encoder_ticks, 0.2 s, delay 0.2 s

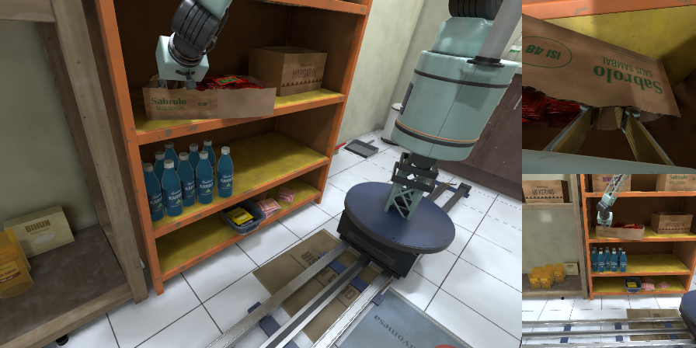R joints -49 66 80 106 -48 -38, 850 582 747, 67 -31 -67, 50 86 10, 26. Torso joints 96. Base. Camera 165 1221 1005, 37 -77 -52, -87 -48 9
1489,2803,2962,3253,1506,1616,26,96,0,0,2048

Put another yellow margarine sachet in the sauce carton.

1463,2760,2999,3218,1444,1649,26,97,0,0,2048
